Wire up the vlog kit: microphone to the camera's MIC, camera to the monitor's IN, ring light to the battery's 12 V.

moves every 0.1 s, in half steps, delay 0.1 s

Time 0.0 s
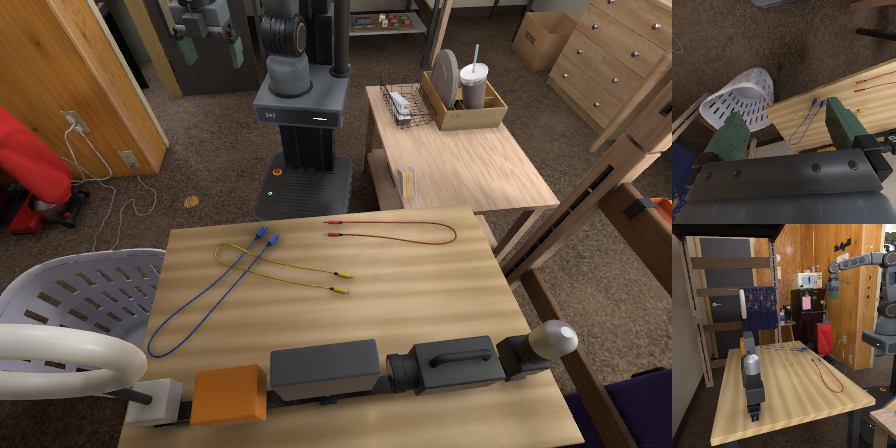C554 R436584421500600500599500488094e460528502

hold
B503500502
B511500506
B523500512
B534501518
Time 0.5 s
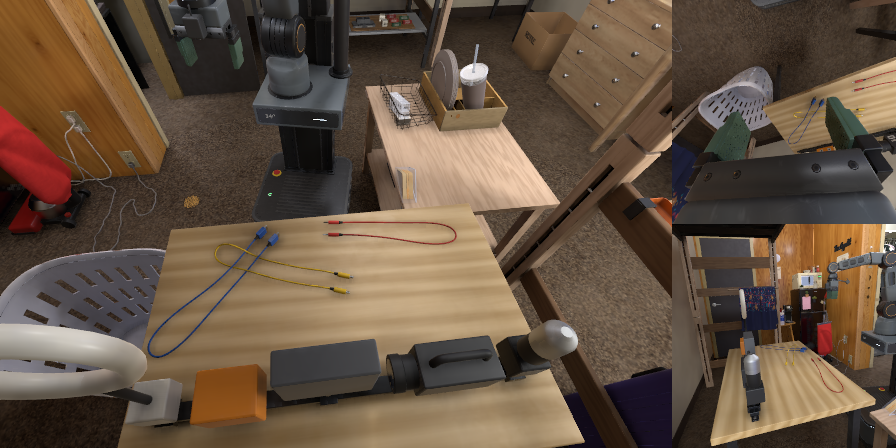C554 R437584417500600500599500489094e459528498

B544501524
B553501527
B560502530
B565502534
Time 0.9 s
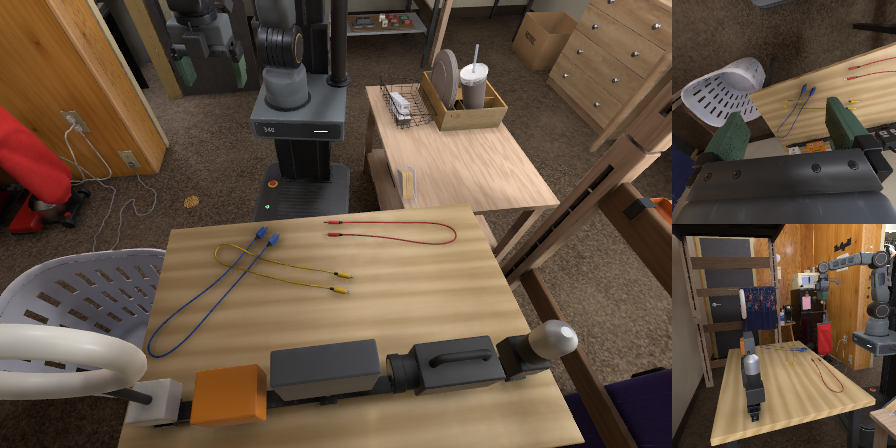C554 R444584394500600500600500497094e460528476

R502500500 B568502535
B568502534
B567502535
B565502533
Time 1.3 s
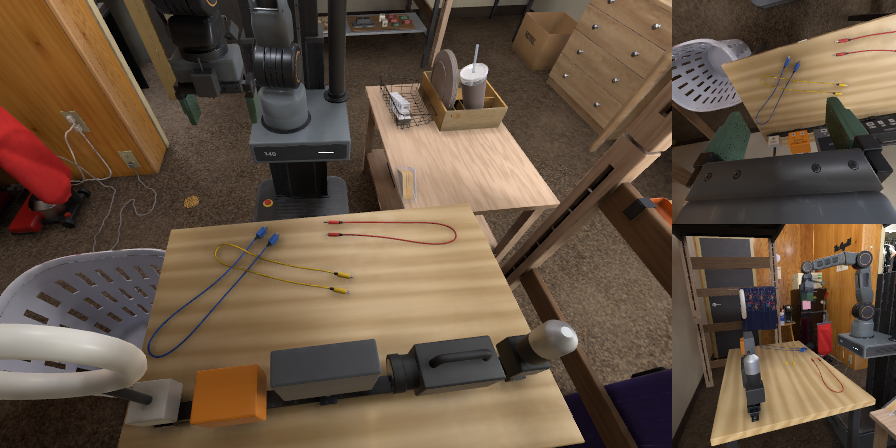C554 R456584364500600500600500508094e463528447

B560502530
B552502527
B543501522
B534501515
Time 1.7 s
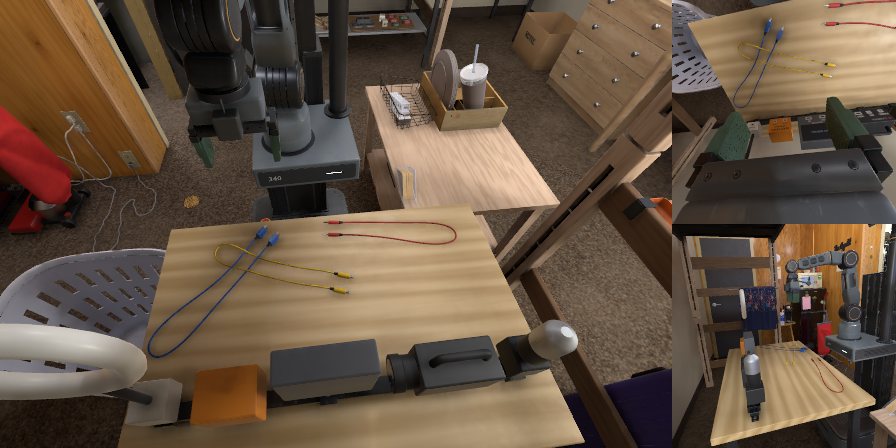C554 R467584341500600500599500516094e467528425

B524501511
B512500506
hold
R498498502
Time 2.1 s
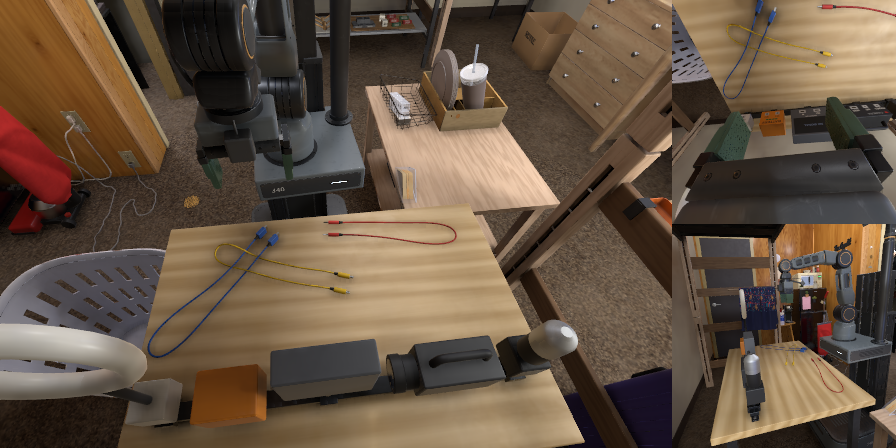C554 R470584335500600500598500518094e469528419

hold
hold
hold
R506510501504496502460
R516526502506492503460
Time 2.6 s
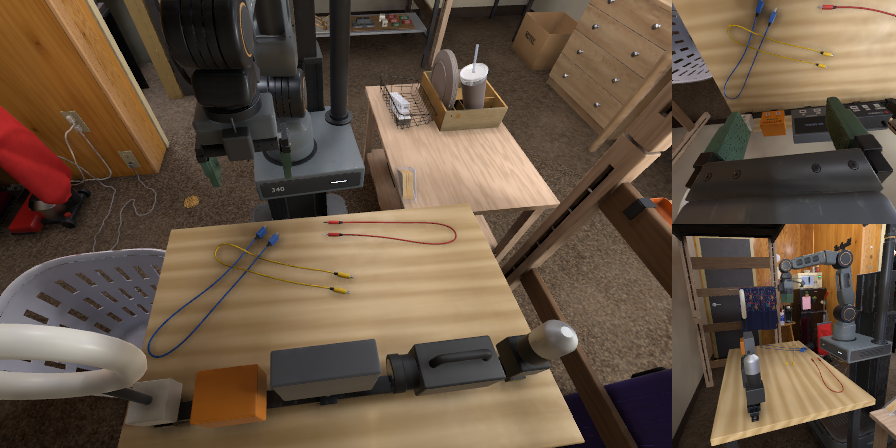C554 R470584335500600500598500518094e469529418

R530546503513484509460
R541564508519478512460
R554582515524470516460
R559594525526464520463
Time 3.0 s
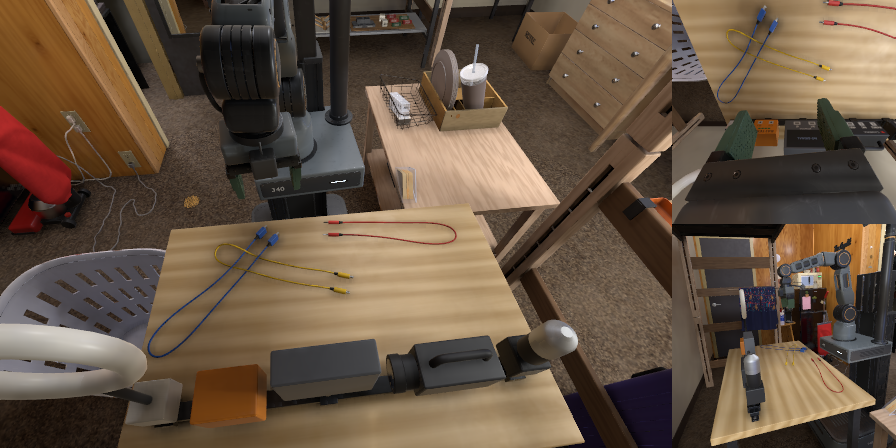C554 R477595336492599511595504531066e471530411

R562596534528460523500
R558596539528460523500
R550592545526458524500
R545588550527456526500
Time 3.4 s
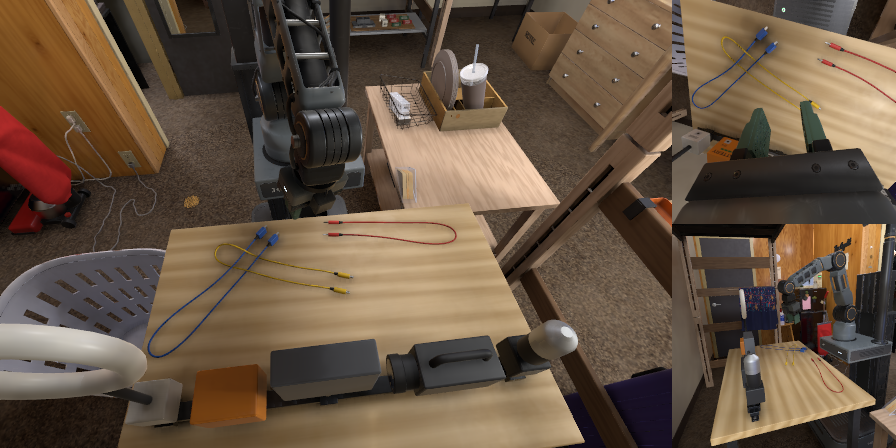C554 R490615343470592525581510558034e479533401

R541582554525456526500
R536578557523456526500
R528572560523454526500
R524568558523454526500
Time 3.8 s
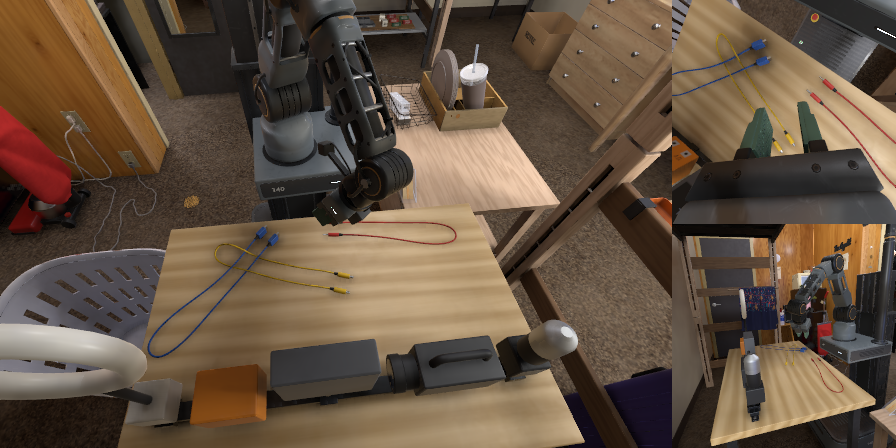C554 R498632355445579526555511583034e491539394

R518562559521454526500
R509558557519454526500
R503554554516456525500
R500550546514462523500
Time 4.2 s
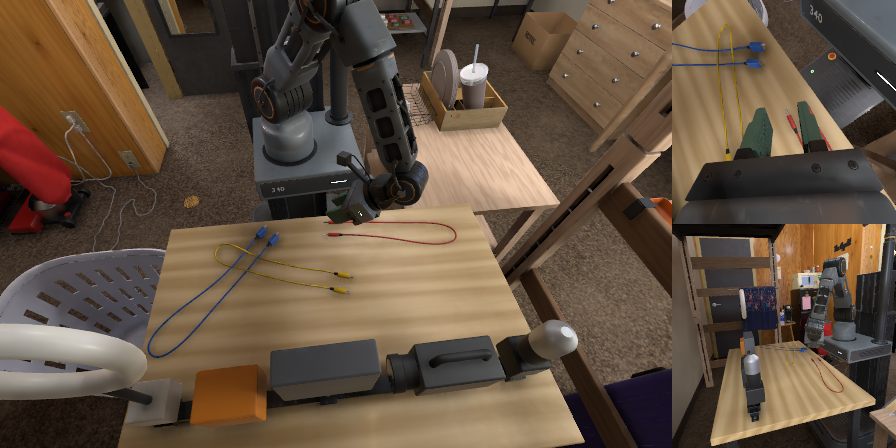C554 R501646367423562514522506597034e506546393

R499540534510470517500
R498530522507478513500
R497518512505488508500
R499510506
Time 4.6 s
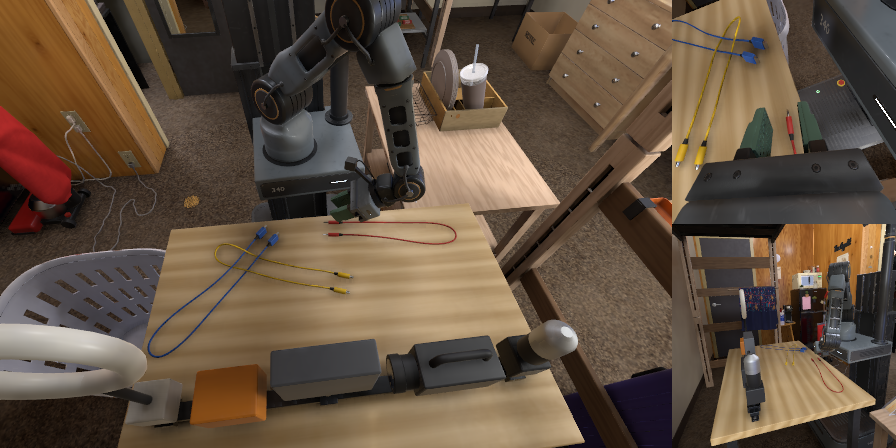C554 R501653373414551501501500600034e514552394

R500504502
hold
hold
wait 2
R500506498500500500489
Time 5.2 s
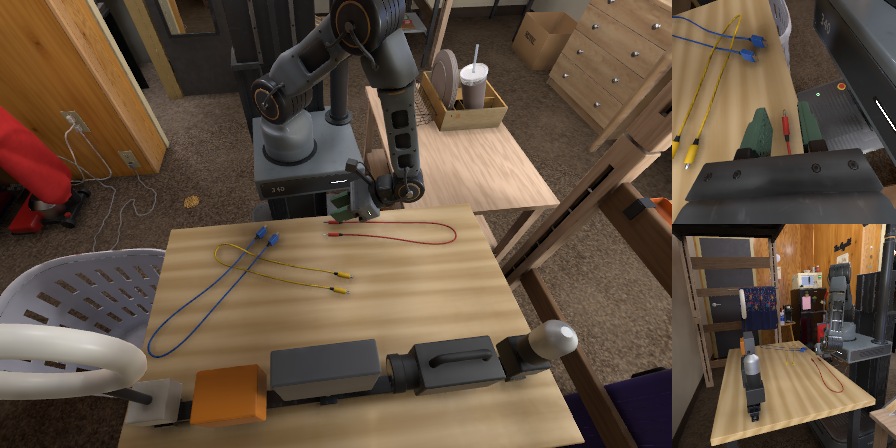C554 R501654374414551501501500600034e514552394

R500514496
R499526494
R499532494
R500528496500500498500
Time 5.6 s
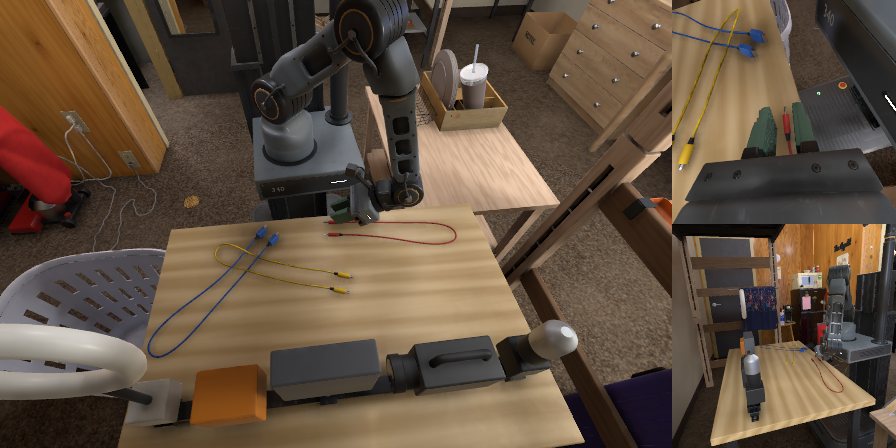C554 R501658373414551501501500600023e516554392

R500522498
R500514500
R500510500
hold
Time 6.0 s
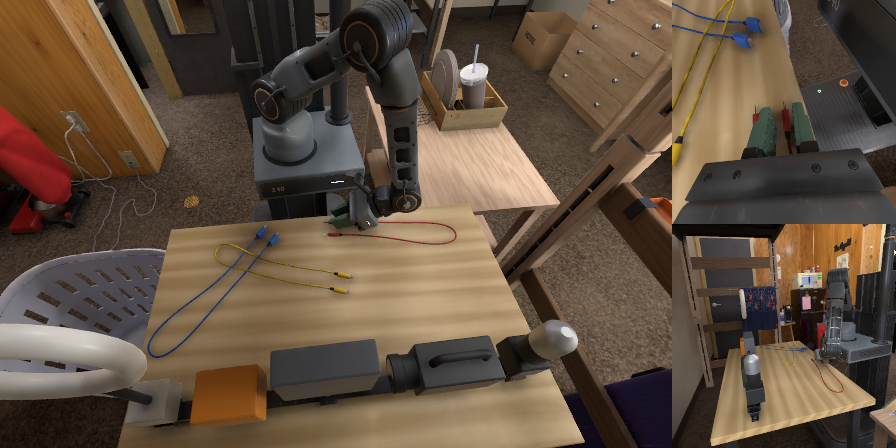C554 R501663373415552501501500600023e518558390

hold
R500500500500500500477
hold
hold
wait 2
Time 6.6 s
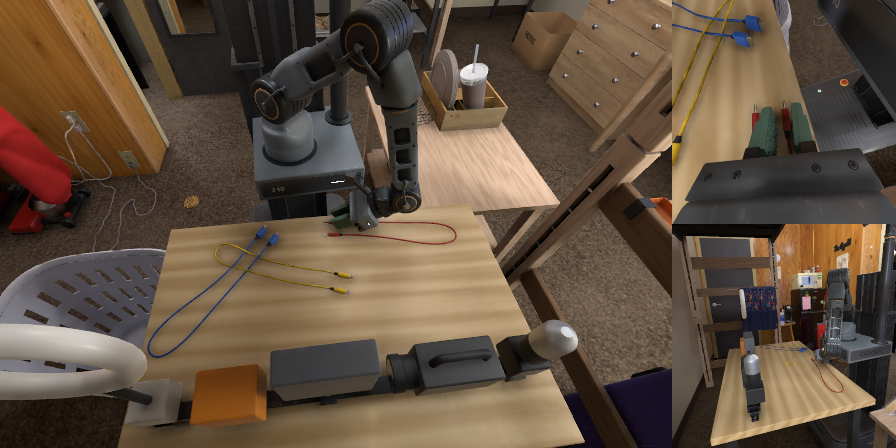C554 R501663373415552501501500600011e518558390

hold
hold
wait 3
R500490500
R502478498
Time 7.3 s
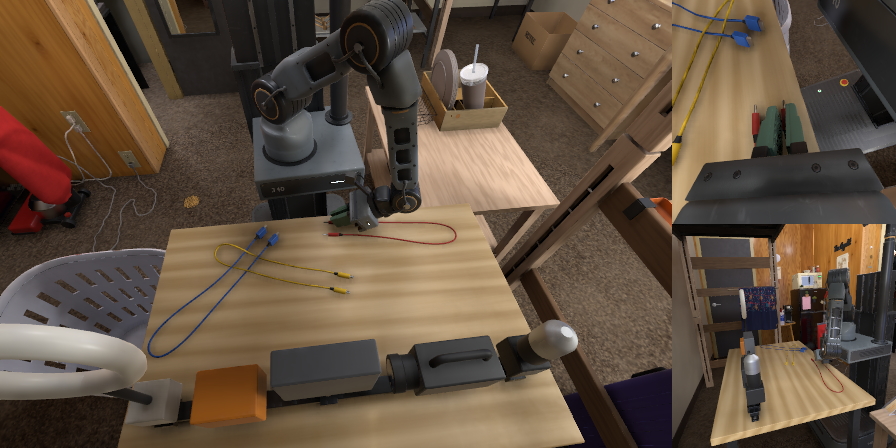C554 R501663373415552501501500600009e518558390

R503466492500498498500
R504458482498492498500
R510460461495482494500
R516470438493472491500
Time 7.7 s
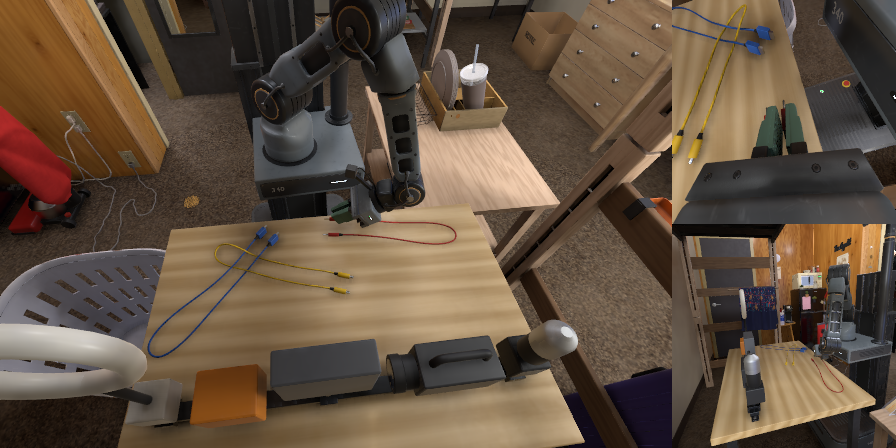C554 R502654368416554494495502600009e514552393

R526482413493460487500
R537490398491450487500
R546492395489446487500
R550490395489444489500
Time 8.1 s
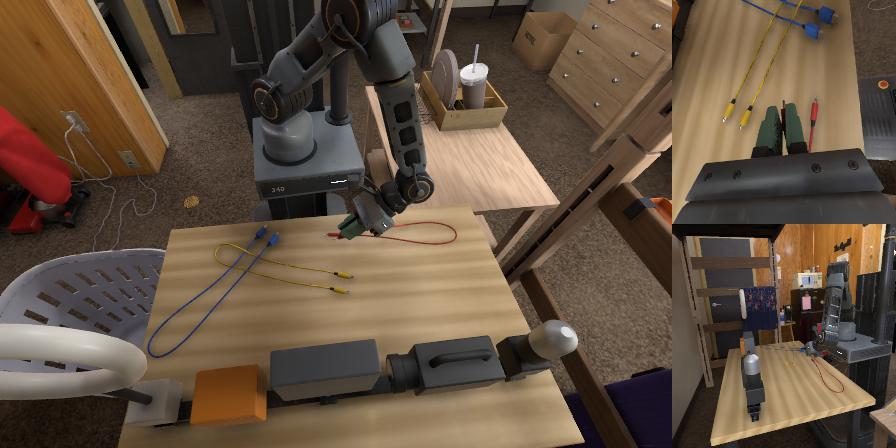C554 R509651349428560465464510593009e510549393

R555486400491442491500
R559484406491442495500
R562484412492444497500
R565484418492444501500
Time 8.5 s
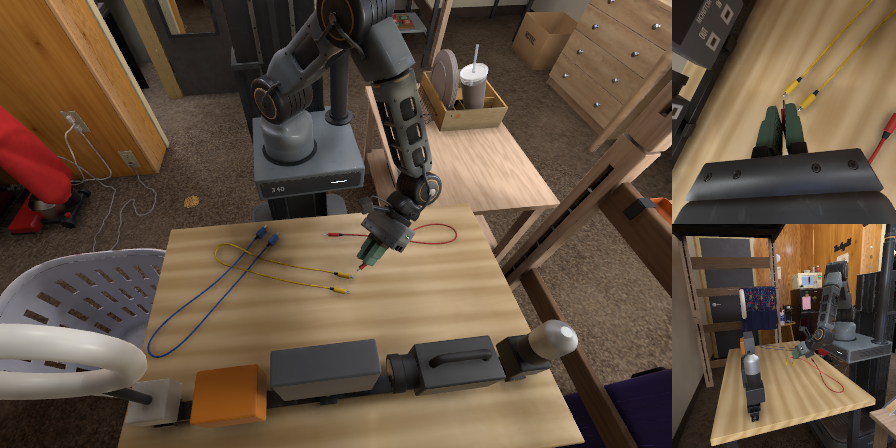C554 R521648329450559437431517570009e509549392

R565484428494442505500
R566486434495442507500
R567492441497442508500
R566496450497444510500
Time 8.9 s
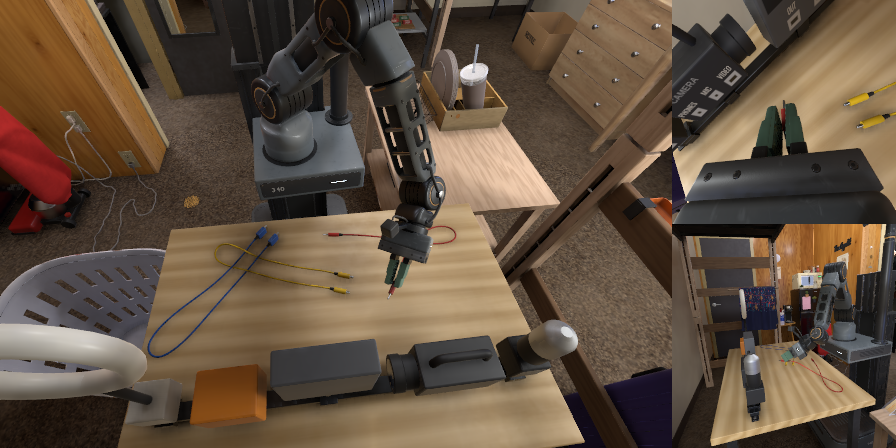C554 R535645314477555420408515536009e508550389

R562498458497446514500
R561502462498448516500
R551510465500454516500
R539514466499462512500
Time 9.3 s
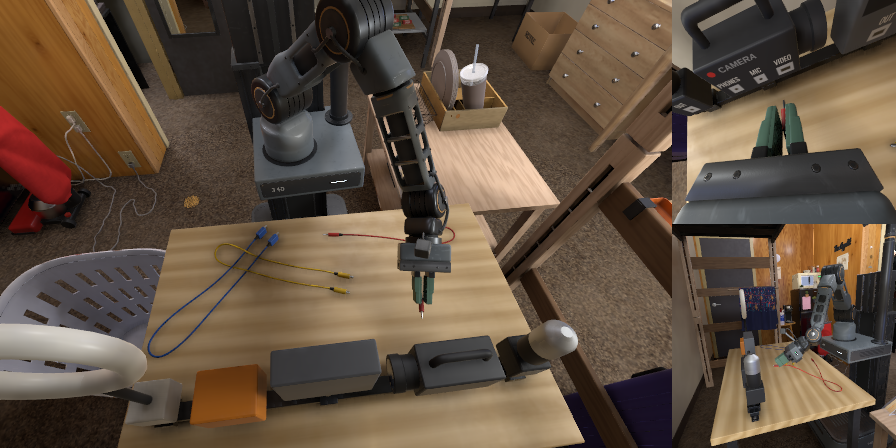C554 R546645307499552415400505505009e509552387

R527516467499476508500
R517516468498486504500
R508512473
R502506480
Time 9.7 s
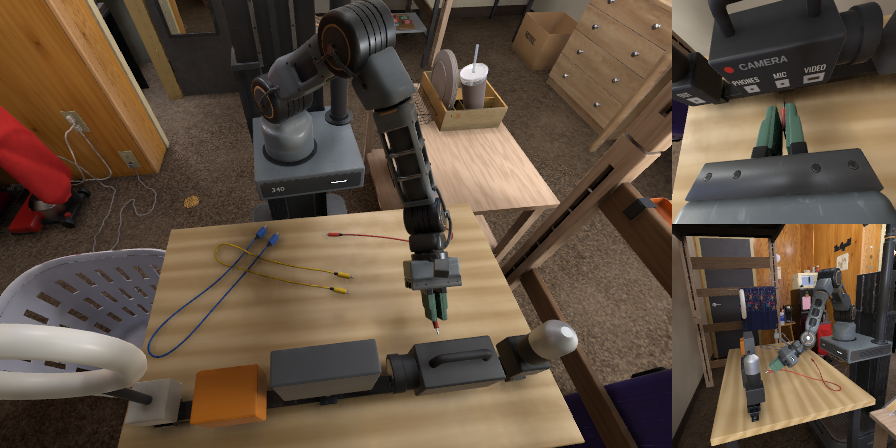C554 R551648299510552415401500489009e509557382

R501502490
R501500494
hold
hold
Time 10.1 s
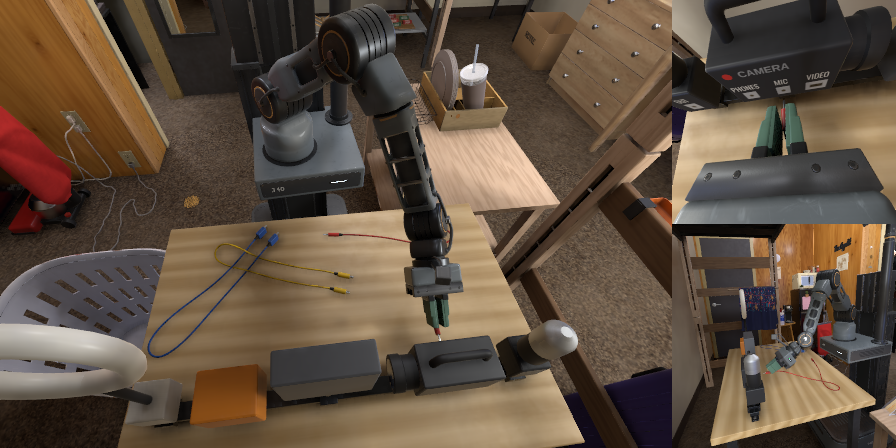C554 R551648298510552415401500489009e509558381

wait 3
R497494494502498500500
R497490488502496500500
R499492486
R501498488
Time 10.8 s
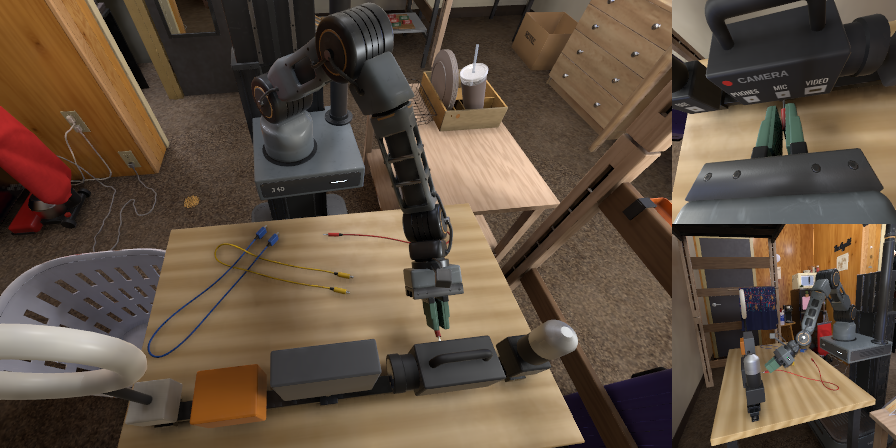C554 R551647296511553416401500487009e508558380

R501500490
R501500490
R501500490
R501500488
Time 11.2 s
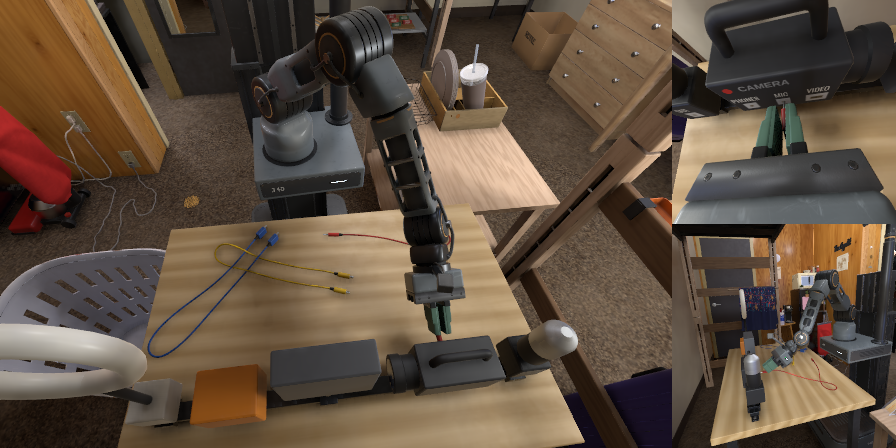C554 R551647294511553416401500487009e508559379

R502500482
R502500478
R502500476
R503498472
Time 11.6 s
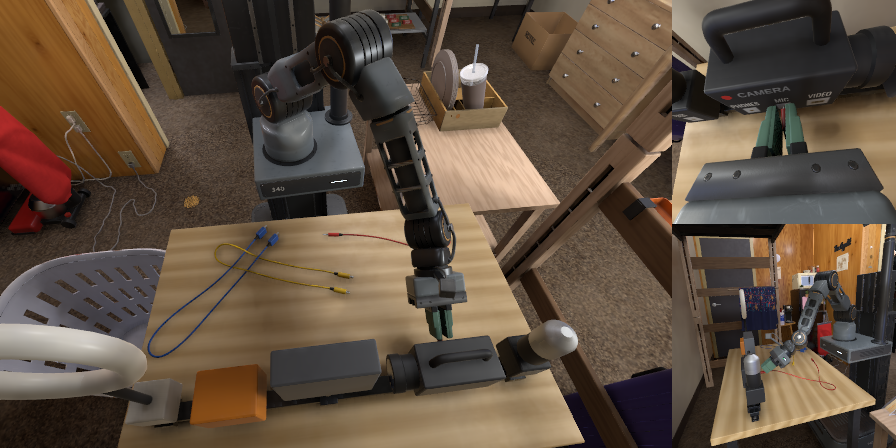C554 R551647292511554416401500487009e508560378

R504498474
R500498482
R499498492
R498498502
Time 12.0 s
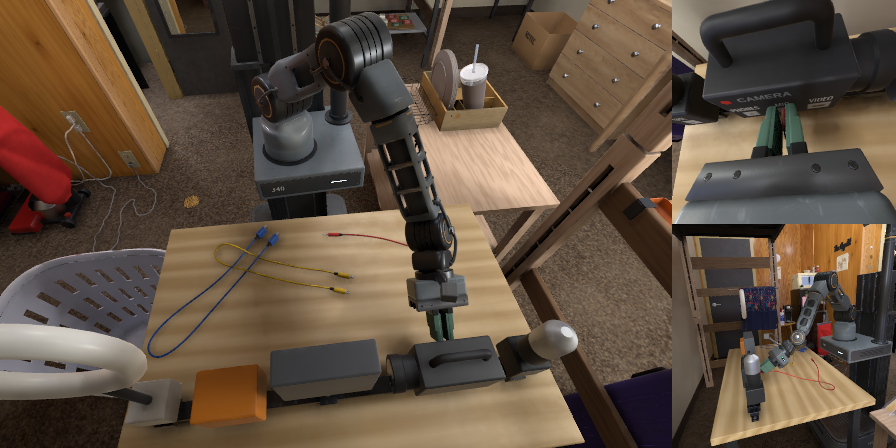C554 R551647291511554417401500487009e508560378

R498498504
hold
R498498502
hold
R500498502500500500512
hold
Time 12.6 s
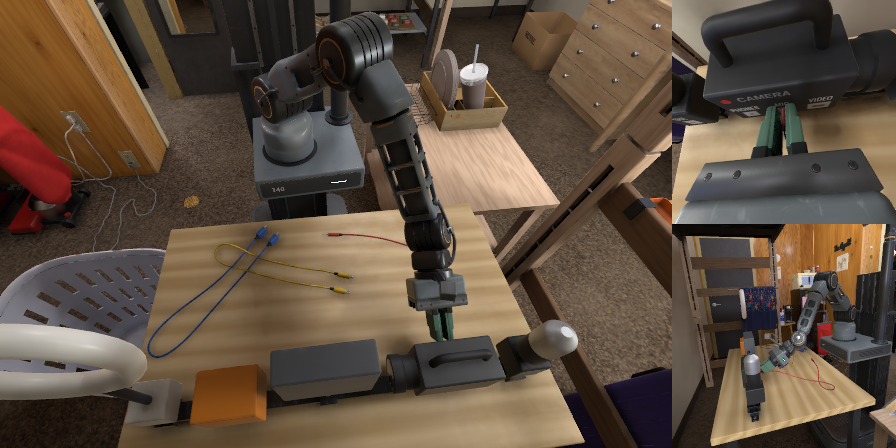C554 R551647291511553416401500487009e508560378

hold
hold
hold
hold
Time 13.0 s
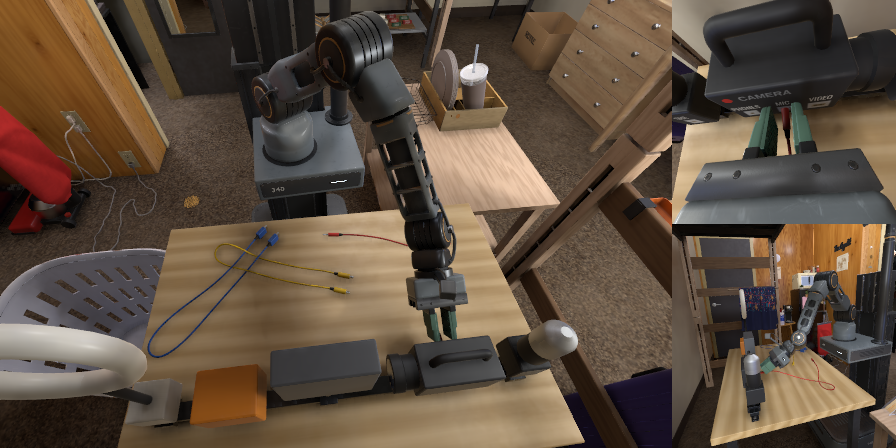C554 R552647292511553416401500487021e508560378

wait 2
R498500500
hold
R498496502
R499488506
R500478516
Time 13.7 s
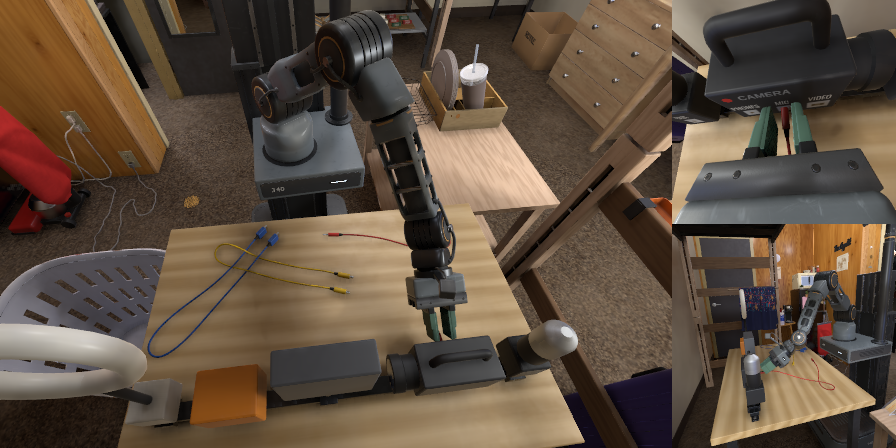C554 R551646292511553416401500487021e508559378

R498470524500502500500
R491462531500506498500
R483460534499512494513
R473464533499524490500
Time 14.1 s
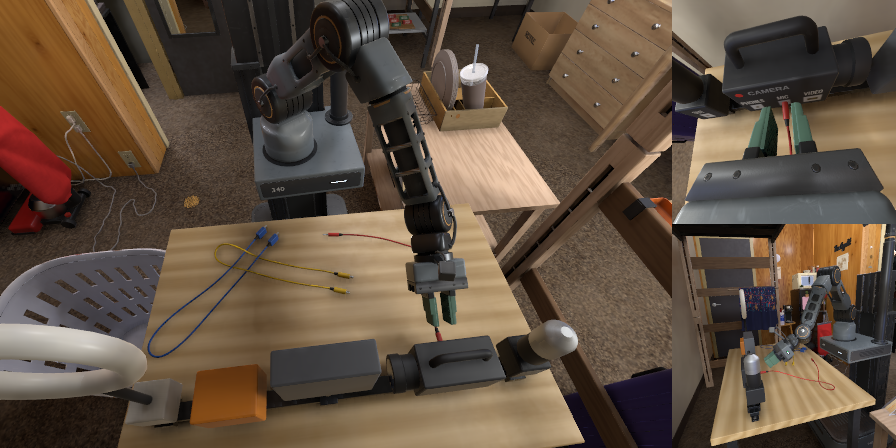C554 R550640297510552415401501490021e506554383

R465472529501534486500
R454482528500542484500
R447490529500548482500
R443498534502552482500
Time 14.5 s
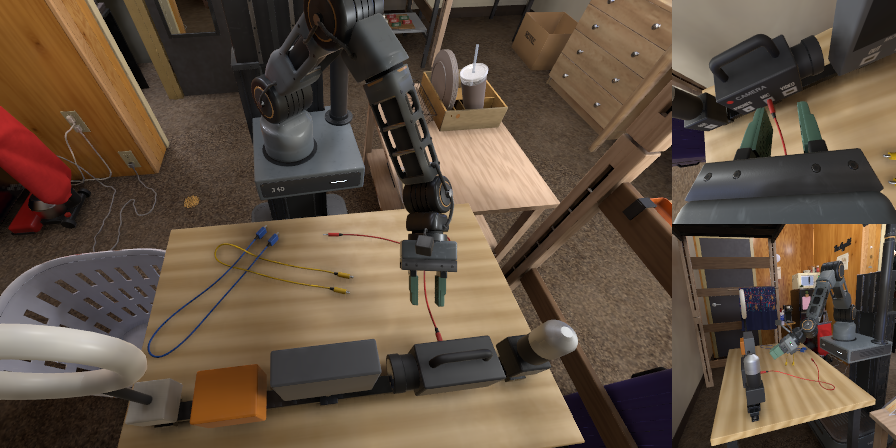C554 R540634305491553415403514519034e504548389

R443504537504552484500
R449508537503546490500
R457510534503538494500
R468510527504528496500
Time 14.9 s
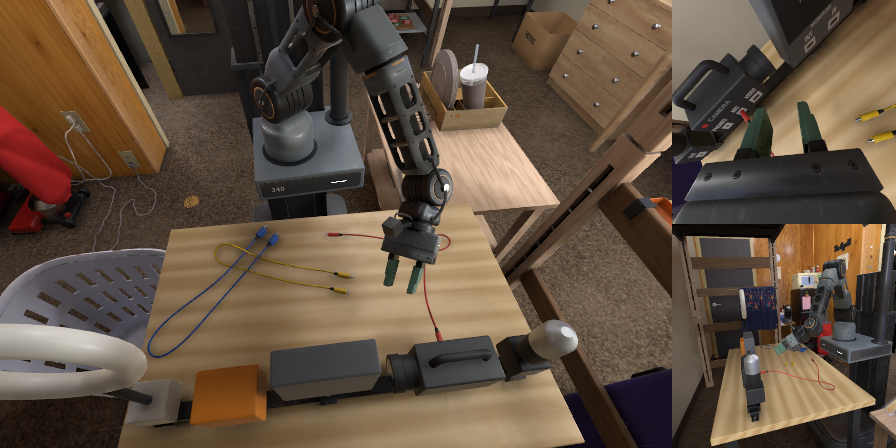C554 R530635311471556422415522547034e504546391

R480506518502518496500
R491504509500510498500
hold
R500500500
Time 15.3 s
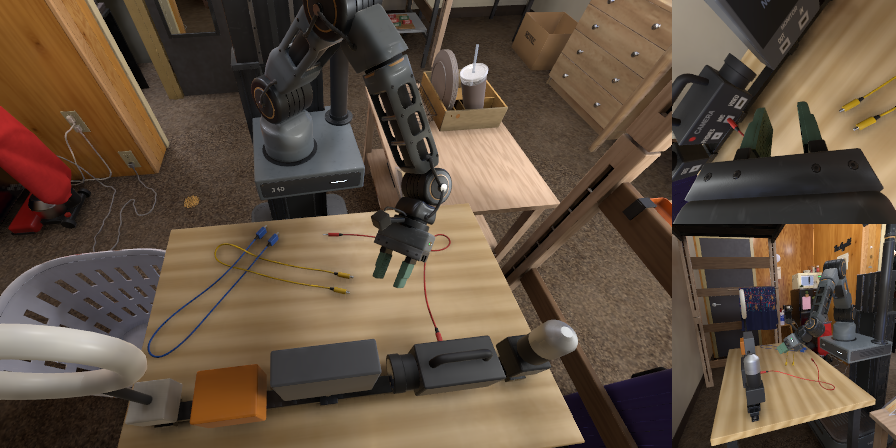C554 R527637315464558427421523557034e504546392

hold
R498500500
R493504507502504500500
R485510513504512500500
R475520529504522500500
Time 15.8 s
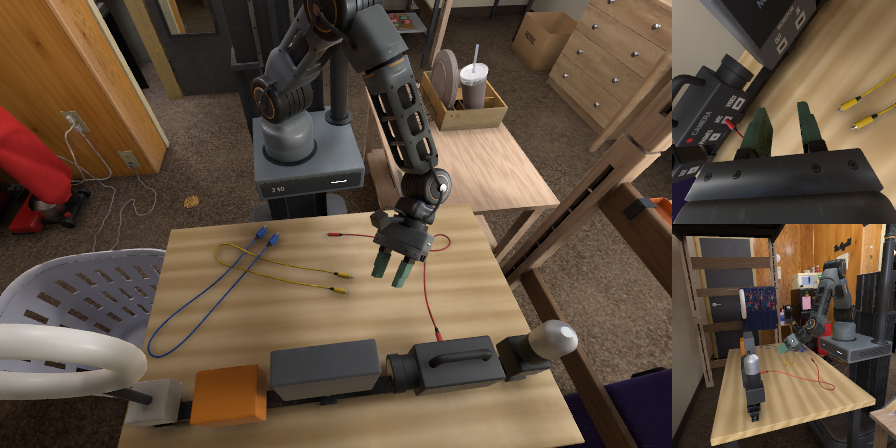C554 R525637316461559429424522561034e504546392

R464530542506532501500
R451536561508542503500
R447536573511550505500
R446534585511554507500
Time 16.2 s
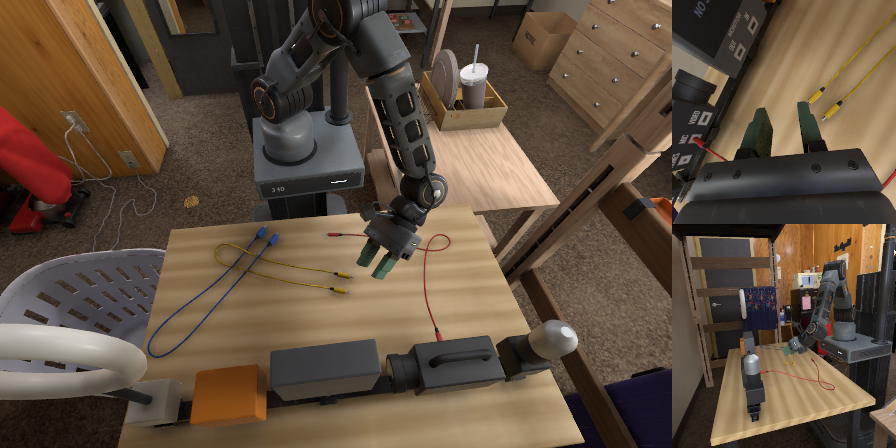C554 R516644328442561446444517581034e506548391

R448532591511554509500
R451526595511554511500
R455520597511552513500
R465516594511548515500
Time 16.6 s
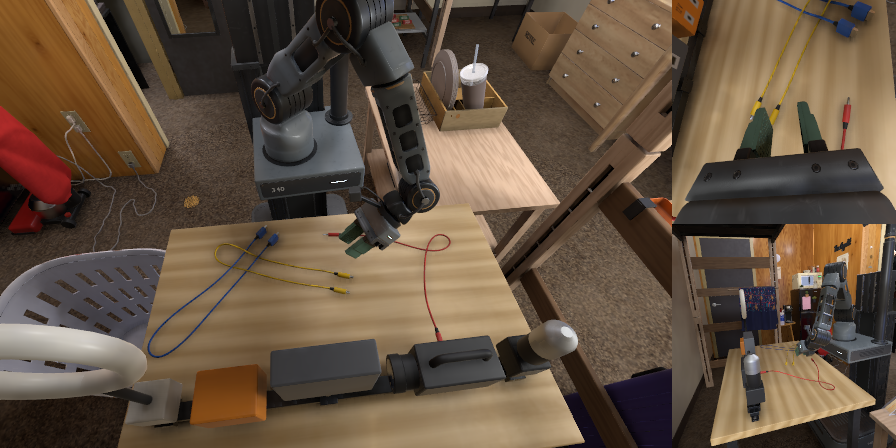C554 R507650345424560473473509596034e509550390

R474514585511542515500
R482514564509532513500
R486512544507522509500
R492508523
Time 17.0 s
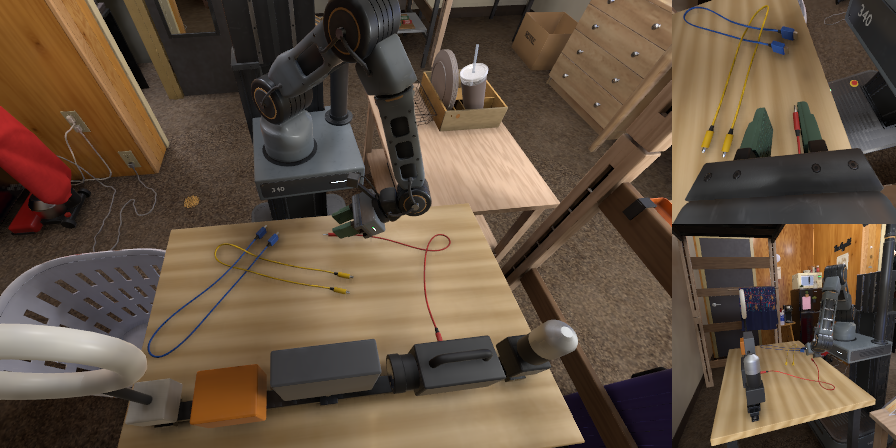C554 R501653362415552500500500600034e512554389

R497506510500504502500
R500502504500502500500
hold
R500500498
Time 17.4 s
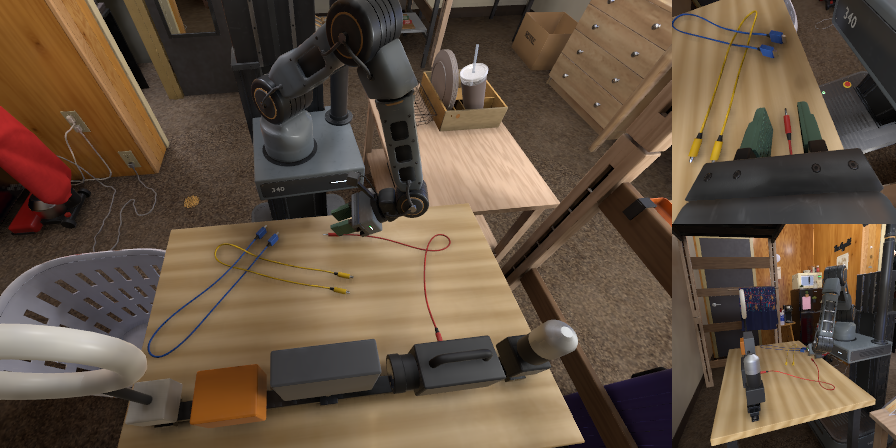C554 R501654363414552502502500600034e513554389

hold
hold
hold
R498506500500500500489
R498516498500498500500
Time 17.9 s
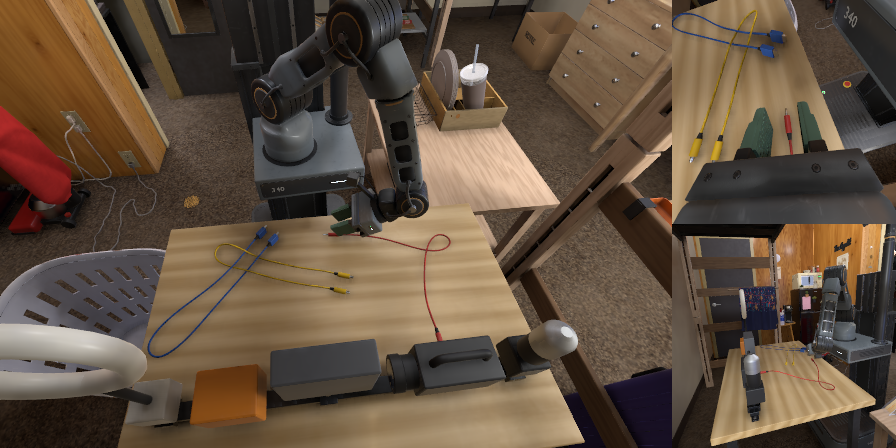C554 R501654363414552502502500600034e513554388

R498526498
R498532498500498502500
R498530498
R498526500500498500500
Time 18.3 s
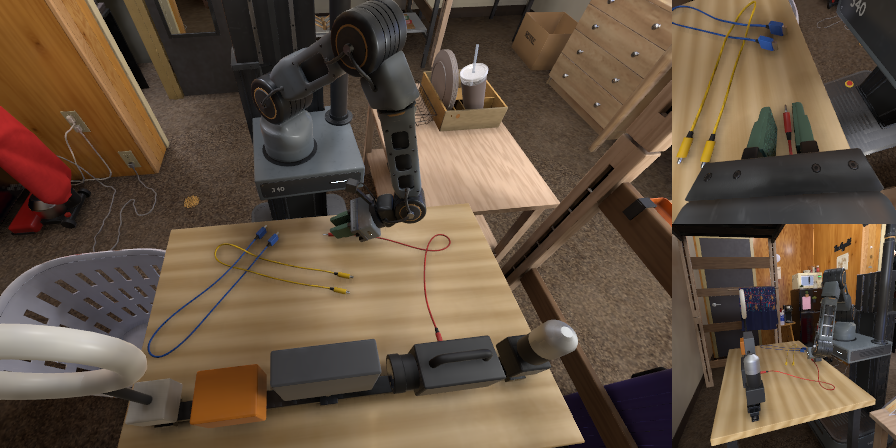C554 R501660363414551501501500600023e515559386

R500516500
R500508500
hold
hold
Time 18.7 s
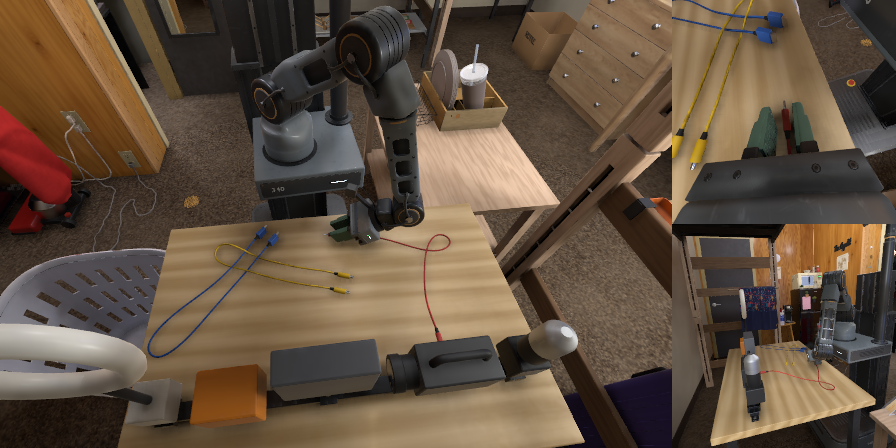C554 R501663363414551500500500600023e516560385

R500500500500500500477
hold
hold
hold
hold
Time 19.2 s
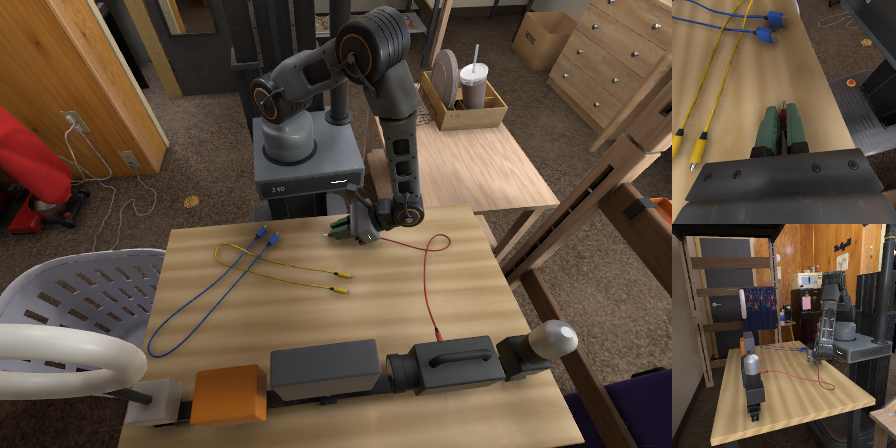C554 R501663363414551500500500600009e516561385

hold
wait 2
R500490500
R500478498
R505462491498496498500
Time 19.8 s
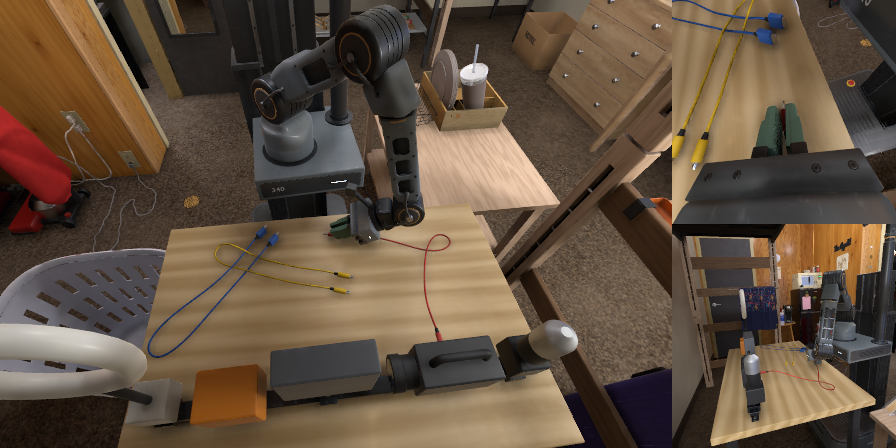C554 R501660363414551500500500600009e515559386

R514452481497492494500
R530452461497482488500
R549458439495470484500
R569464419492458481500
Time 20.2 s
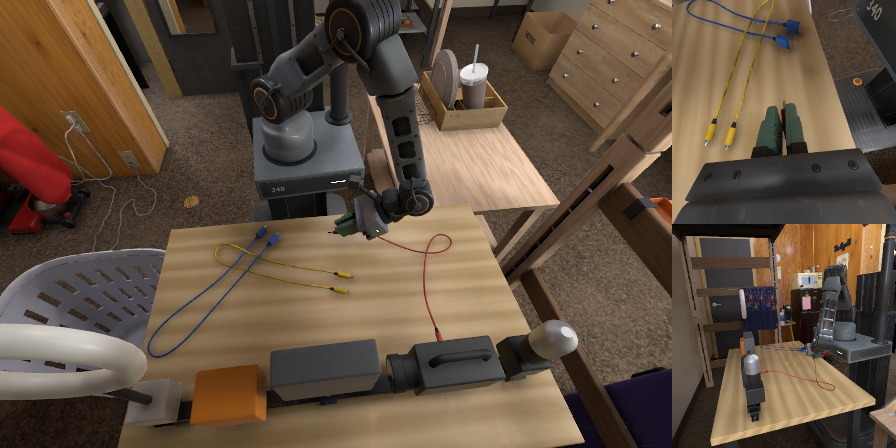C554 R507651355419557489488503599009e511552390

R584466408490450479500
R589466405488446479500
R594464409488444483500
R598462414489444487500
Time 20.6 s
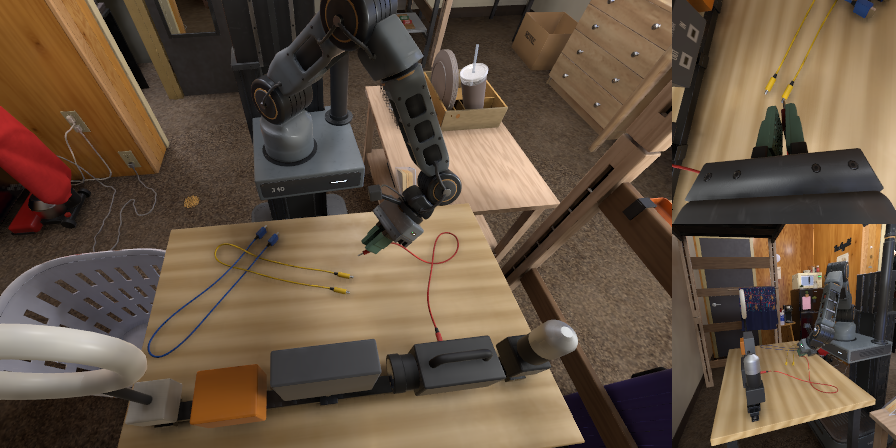C554 R522644338435565461458512590009e510550393

R603462420489442493500
R604466428490440497500
R604474436490440501500
R605482444488442505500
